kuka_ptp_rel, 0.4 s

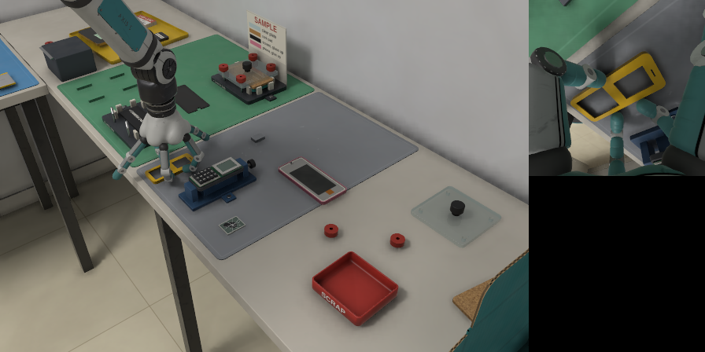R joints -50 56 90 0 34 113, 432 439 7, 0 0 -100, 43 -90 0, 50, tips 0 -33 135, 113 -36 129, 20 27 135, -20 27 135, -113 -37 129. Torso joints 746. Camera 464 -505 706, 14 77 -62, 98 -21 -3

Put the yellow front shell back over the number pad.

PTP_REL {A1 0.03, A2 0.51, A3 -0.27, A4 0.01, A5 -0.23, A6 -0.04}
GRIP(47.7)
SET_thumb({thumb_x 0.0, thumb_y -0.7, thumb_z 4.6})
SET_index({index_x -2.9, index_y 0.6, index_z 2.7})
SET_middle({middle_x 0.9, middle_y 0.7, middle_z 0.8})
SET_ring({ring_x -1.0, ring_y 0.5, ring_z 0.8})
SET_little({little_x 3.1, little_y 0.4, little_z 2.6})
